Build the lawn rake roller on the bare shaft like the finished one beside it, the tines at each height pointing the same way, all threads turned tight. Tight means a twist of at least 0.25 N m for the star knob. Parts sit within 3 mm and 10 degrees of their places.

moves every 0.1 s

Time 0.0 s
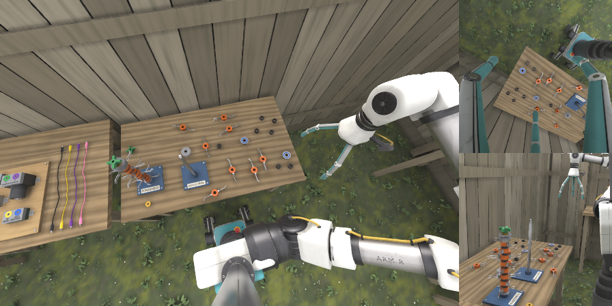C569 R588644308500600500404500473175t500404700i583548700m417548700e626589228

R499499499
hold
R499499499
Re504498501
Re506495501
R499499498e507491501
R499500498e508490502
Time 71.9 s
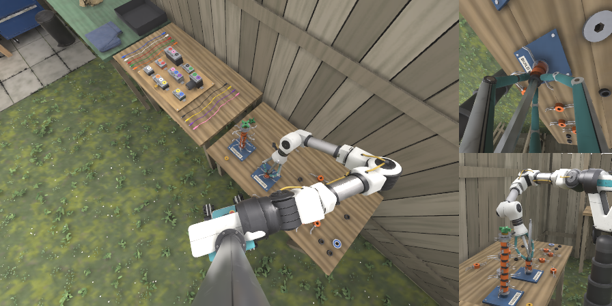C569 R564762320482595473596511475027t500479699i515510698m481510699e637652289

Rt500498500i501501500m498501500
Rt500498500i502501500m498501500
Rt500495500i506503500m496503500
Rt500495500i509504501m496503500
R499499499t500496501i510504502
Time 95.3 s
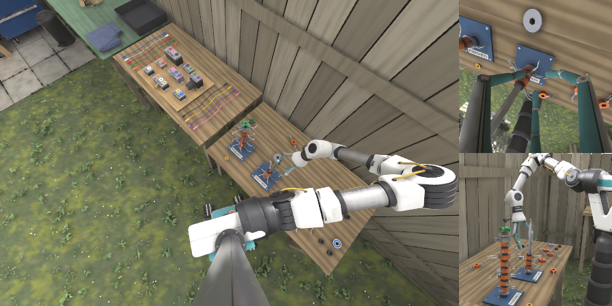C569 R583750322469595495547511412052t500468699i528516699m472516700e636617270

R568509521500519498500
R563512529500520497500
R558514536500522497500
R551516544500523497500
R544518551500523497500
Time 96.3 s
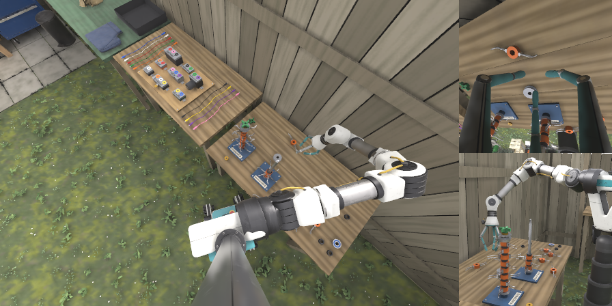C569 R619763360476597510491508401052t500468699i528516699m472516700e638637281

R498524565500519498500
R495525554500514498500
R494523540
R495516523
R496508511
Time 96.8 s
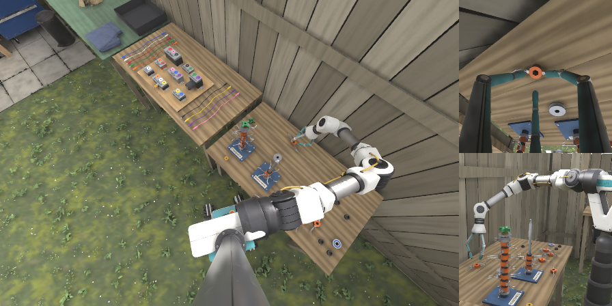C569 R618773380480597513474508404052t500468699i528516699m472516700e636659290

hold
hold
hold
hold
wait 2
R501499499
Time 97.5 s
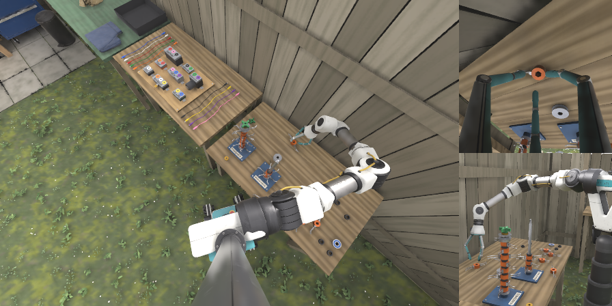C569 R618774381480597514474508404052t500468699i528516699m472516700e635661291

hold
hold
hold
hold
R498508498500501500500
R497519497
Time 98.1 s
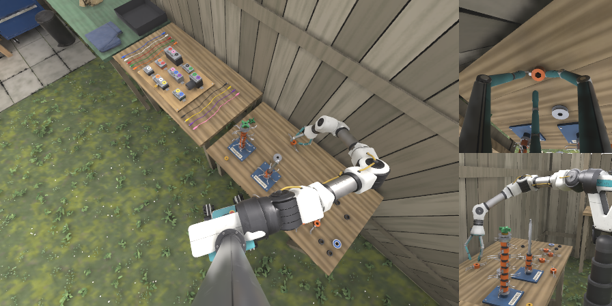C569 R618774381480597514473508404052t500468699i528516699m472516700e635661291

R496528497500502500500
R497529498t500502500i498499500m503499500
R497522498t500508500i493496500m508496500
Rt500501500i498499500m502499500
R499504499t500506499i492496498m507495498
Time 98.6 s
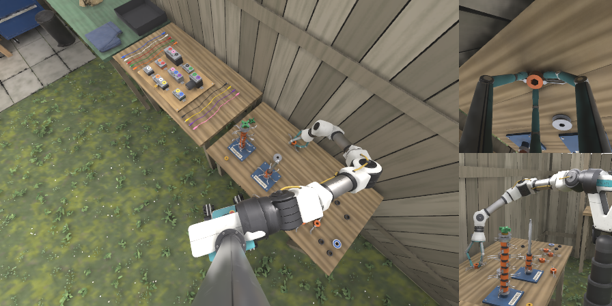C569 R618785381480597514472508404042t500472699i523514699m477514700e634668293

Rt500503500i498498500m503498500
Ri497498500m504498500
Rt500499500i500500501m501500500
Rt500504499i494497499m507496498
R499499499t500508498i489494497m512493496
Rt500510497i488493496m513493496
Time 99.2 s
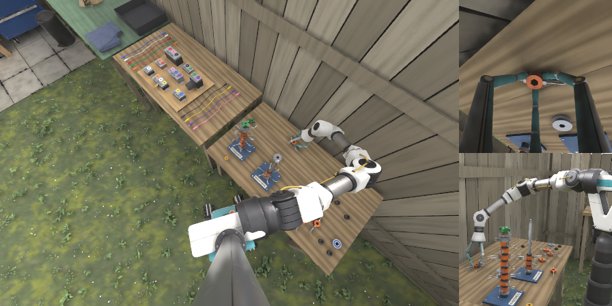C569 R618785381480597514472508404035t500475699i520512699m480511699e634668293

hold
R498492498
R498481497t500508498
R495464494m512492496
R491448490
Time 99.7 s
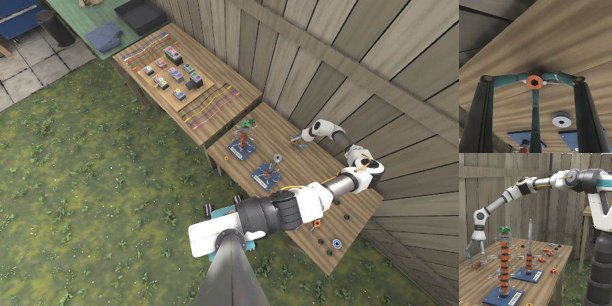C569 R617782380481597514472508404034t500476698i519512699m480512699e635664292

R487438485
R482433480
R479433475e506446479
R476434472e504447476
R474436470
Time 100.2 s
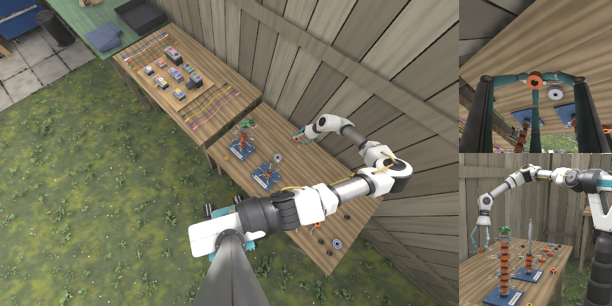C569 R611756373481597515472509405034t500476698i519512699m480512699e638642284

R472438468500499501500
R471440466499496501500
R470441465499492501500
R468442465499489501500
R467443464500487501500
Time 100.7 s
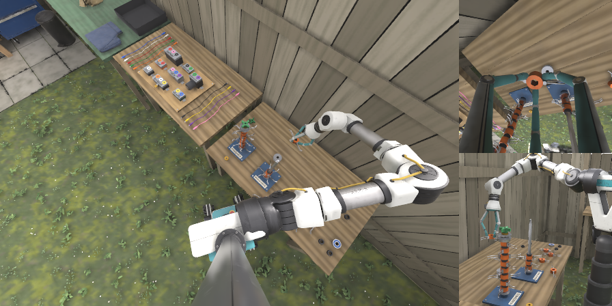C569 R600733361480597513478509403034t500476698i519512699m480512699e637623273

R466445462500485500500
R465447460500484500500
R464449459499483500500
R463451458499483501500
R462454457499483501500e494486469
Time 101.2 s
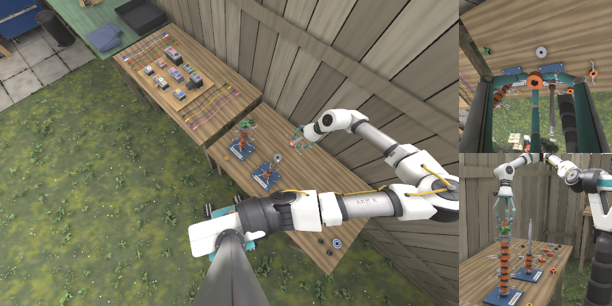C569 R586712345478597509499509400034t500476698i519512699m480512699e633610261

R460457455500484501500e494489468
R458462452500485500500
R456468450500485500500
R458478453499488500500
R463488459
